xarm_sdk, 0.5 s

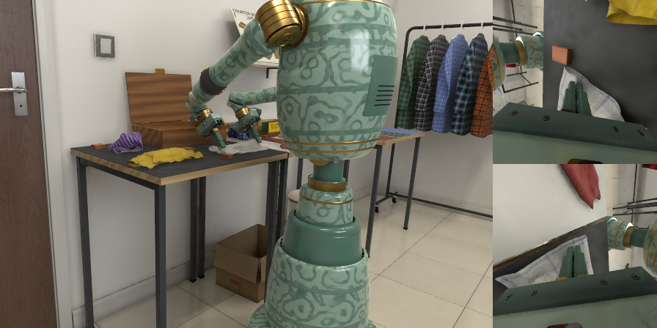R 432 -156 829, -63 0 -78, -78 -1 63, 2. L 433 62 830, -63 -7 -77, 78 -3 -63, 2. Base. Camera -597 1108 1094, 64 -74 -22, -75 -66 4
right.set_servo_cartesian([432.2, -156.0, 829.2, 140.9, 0.4, -89.7])
right.set_gripper_position(14)
left.set_servo_cartesian([433.5, 61.9, 830.5, -140.8, 4.2, 91.2])
left.set_gripper_position(15)
base.move(0.0, 0.0, 0.0)

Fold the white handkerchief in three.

right.set_servo_cartesian([434.6, -156.7, 825.0, 139.8, 0.4, -89.7])
right.set_gripper_position(23)
left.set_servo_cartesian([434.6, 62.8, 825.2, -140.2, 3.7, 90.7])
left.set_gripper_position(21)
base.move(0.0, -0.1, 0.0)
